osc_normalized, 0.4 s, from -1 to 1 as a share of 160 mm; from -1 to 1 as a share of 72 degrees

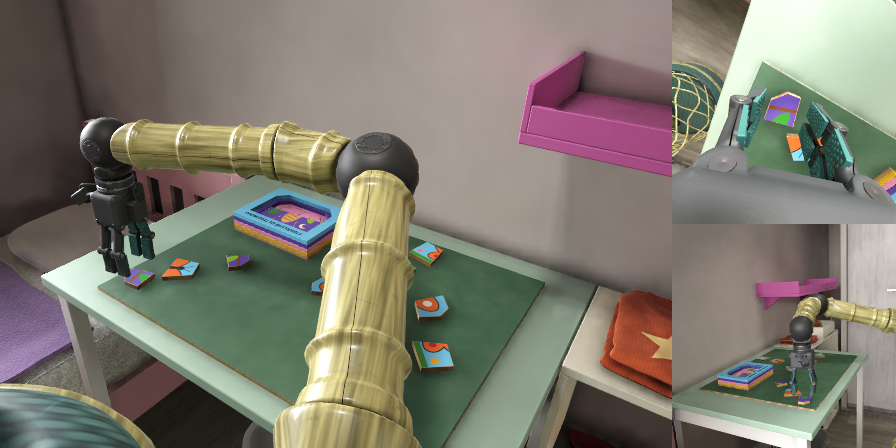R 755 130 61, 0 1 -100, 91 -42 -1, 55. Camera -114 -228 619, 87 -4 -49, -3 -100 2

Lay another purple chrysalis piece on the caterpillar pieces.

[-0.001, -0.009, -0.046, 0.000, 0.000, 0.000, 0.01]
